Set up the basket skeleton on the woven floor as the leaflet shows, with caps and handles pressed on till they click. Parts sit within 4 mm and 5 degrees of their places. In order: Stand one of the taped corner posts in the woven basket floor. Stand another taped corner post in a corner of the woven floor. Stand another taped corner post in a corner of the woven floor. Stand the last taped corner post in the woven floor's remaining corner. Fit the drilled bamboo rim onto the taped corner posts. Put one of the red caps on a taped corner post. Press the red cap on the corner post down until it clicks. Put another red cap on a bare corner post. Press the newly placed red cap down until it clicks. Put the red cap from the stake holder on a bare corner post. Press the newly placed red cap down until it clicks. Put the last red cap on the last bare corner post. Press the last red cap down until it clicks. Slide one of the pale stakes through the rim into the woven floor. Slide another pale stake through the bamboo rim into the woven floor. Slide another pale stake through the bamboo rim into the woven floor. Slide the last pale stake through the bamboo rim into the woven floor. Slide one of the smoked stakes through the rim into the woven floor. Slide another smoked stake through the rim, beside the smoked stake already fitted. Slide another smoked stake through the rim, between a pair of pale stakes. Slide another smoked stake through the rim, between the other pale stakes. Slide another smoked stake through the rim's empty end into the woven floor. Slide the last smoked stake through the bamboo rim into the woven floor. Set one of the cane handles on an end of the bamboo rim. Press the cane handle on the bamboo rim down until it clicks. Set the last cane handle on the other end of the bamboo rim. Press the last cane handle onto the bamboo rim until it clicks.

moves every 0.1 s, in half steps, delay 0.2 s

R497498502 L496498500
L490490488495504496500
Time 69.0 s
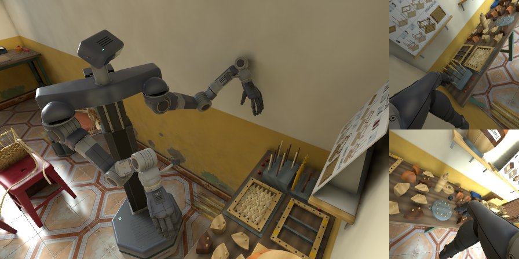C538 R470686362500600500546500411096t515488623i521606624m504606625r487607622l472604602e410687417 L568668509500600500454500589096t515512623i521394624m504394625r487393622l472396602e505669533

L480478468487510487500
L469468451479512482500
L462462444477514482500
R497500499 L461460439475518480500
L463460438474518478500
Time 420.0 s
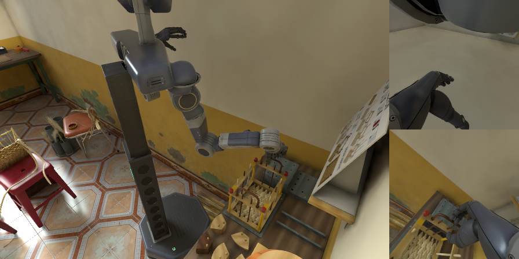C538 R580686431502600501563498577030t515526625i524570626m507572628r490540566l479539560e510672443 L477597574582545536443573538096t515512623i521394624m504394625r487393622l472396602e428667561

R500482500i500498500m500510502
R499468498i501500500m500504500
R499474498i500501500m499493497
Rm499486496
Rm499487496
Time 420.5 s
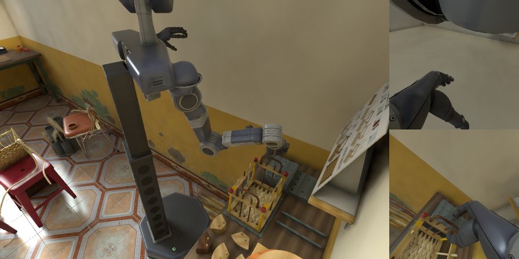C538 R580681432500600500563500578034t515526625i524567625m507582630r490540566l479539560e514671443 L478597573582545536443573538096t515512623i521394624m504394625r487393622l472396602e428667561

Rm500492497
Rm500496499
hold
Rm500499500
hold
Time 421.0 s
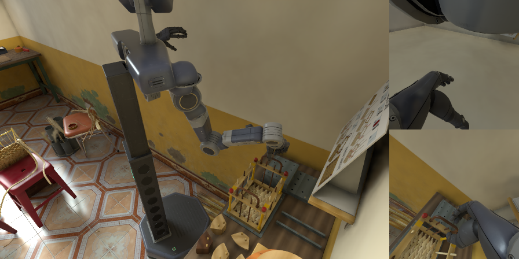C538 R580681432499600500563500578027t515526625i523568625m506568626r490540566l479539560e514671443 L478597573582545536443573538096t515512623i521394624m504394625r487393622l472396602e428667561

R497502499
R499510498
R499518498
R499520498
R498516497
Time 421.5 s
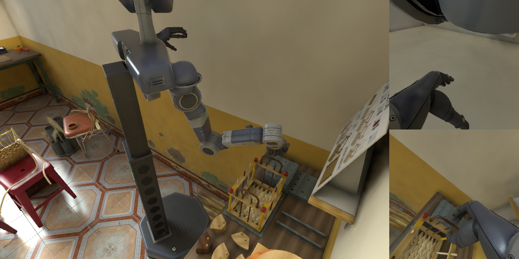C538 R580683432499600500563500578027t515526625i523568625m507568625r490540566l479539560e513671443 L477597573582545536443573538096t515512623i521394624m504394625r487393622l472396602e428667561

hold
R499500498
hold
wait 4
R499506498499500498500
R501512497
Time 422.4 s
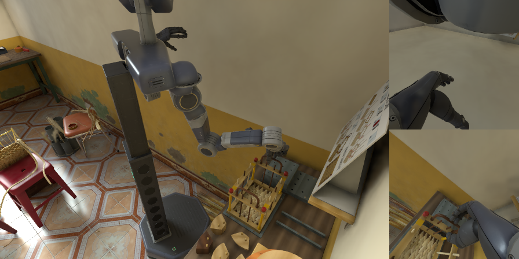C538 R580685431499600500563500578027t515526625i523568625m507568625r490540566l479539560e511672443 L477597573582545536443573538096t515512623i521394624m504394625r487393622l472396602e428667561

R498514497
R497516495
R497522495500500500500
R497528495
R496532493m500503501
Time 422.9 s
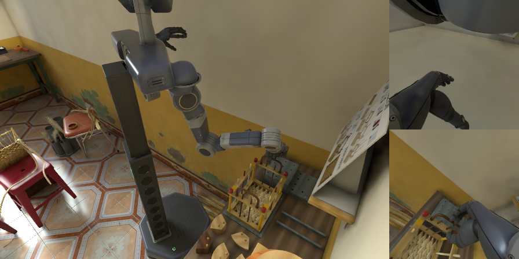C538 R580687431502600501563498578025t515526625i523566624m506566625r490540566l479539560e510672442 L477597574582545536443573538096t515512623i521394624m504394625r487393622l472396602e428667561

R497536492i501503502
R496538490i501504503
Ri501505503m500505502
Rm500506502
Ri501506503m500506502
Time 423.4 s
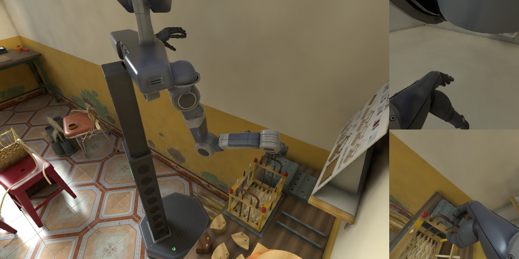C538 R580687432504600503563496578025t515526625i523565624m506566624r490540566l479539560e509672442 L476597574582544536444573538096t515512623i521394624m504394625r487393622l472396602e428667561

Ri501507503m500506502
Rm500506502
Ri501507503
Rm500505502
hold
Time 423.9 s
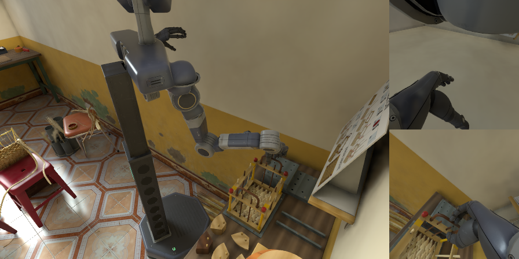C538 R580687431504600503563495578027t515526625i524567625m506569625r490540566l479539560e509672442 L476597574582544536444573538096t515512623i521394624m504394625r487393622l472396602e428667561

hold
R498532494i501506502
R500524496m500503502
R501518497m500502501
R499510498i501505501m500501501
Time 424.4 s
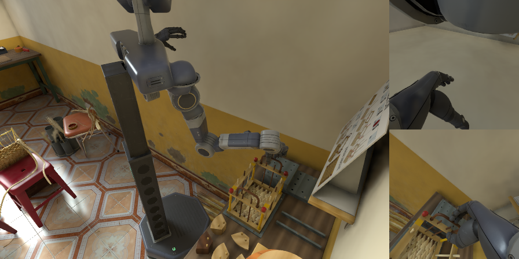C538 R580686431503600503563496578029t515526625i524569626m506570626r490540566l479539560e510672442 L477597574582544536443573538096t515512623i521394624m504394625r487393622l472396602e428667561

R499502498m500500501
R500494500i501504500m500499500
R500478500i500499499m500499500
R497466499i499496499m500498499
R496474498i499496499m500498499
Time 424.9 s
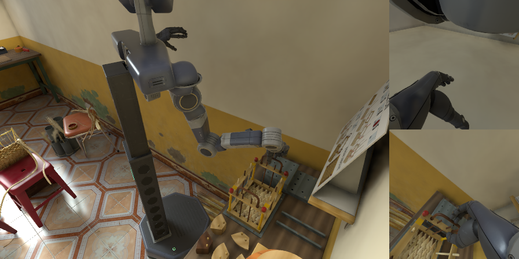C538 R581683431501600500563499578030t515526625i525572627m506570627r490540566l479539560e512672443 L478597573582545536443573538096t515512623i521394624m504394625r487393622l472396602e428667561

Ri499497499
hold
hold
hold
R487480517502510499500
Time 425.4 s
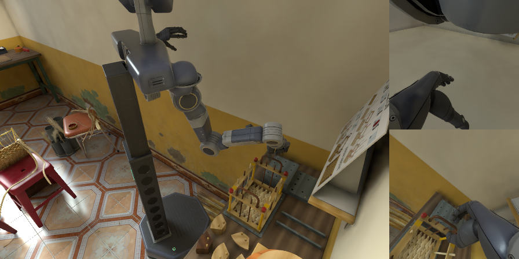C538 R580681431501600500563500578027t515526625i523568625m506568626r490540566l479539560e514671443 L477597573582545536443573538096t515512623i521394624m504394625r487393622l472396602e428666561

R477462538503520498500
R467464556502528496500
R461474570502534496500
R459478573504538495500
R460478571504536495500
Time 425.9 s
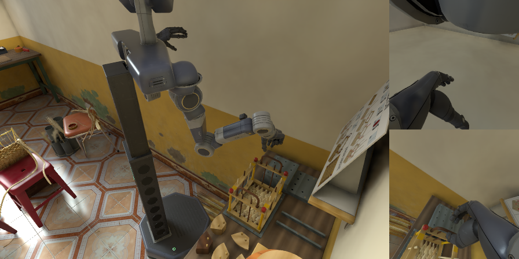C538 R574674443503600501577497563027t515526625i523568625m506568626r490540566l479539560e502674444 L477597573582545536443573538096t515512623i521394624m504394625r487393622l472396602e428667561

R466480562505532497500
R473484548505526497500
R486492526503514498500
R495498508
hold
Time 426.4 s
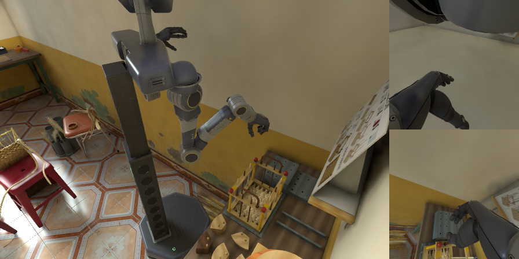C538 R567669458508600503591492541027t515526625i523568625m506568626r490540566l479539560e489676437 L477597574582545536443573538096t515512623i521394624m504394625r487393622l472396602e428667561

hold
R498500497
hold
hold
hold
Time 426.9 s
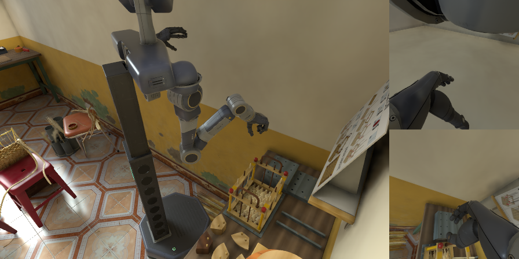C538 R567669459507600503591492541027t515526625i523568625m506568626r490540566l479539560e489676437 L477597574582545536443573538096t515512623i521394624m504394625r487393622l472396602e428667561

hold
hold
hold
hold
hold
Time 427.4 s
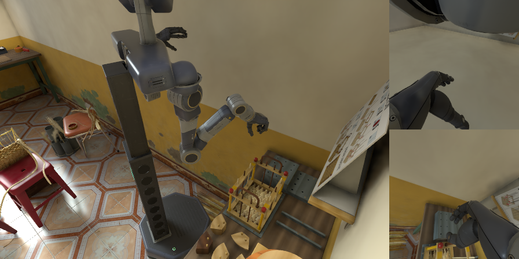C538 R567669459507600503591492541027t515526625i523568625m506568626r490540566l479539560e489676437 L477597574582545536443573538096t515512623i521394624m504394625r487393622l472396602e428667561

done
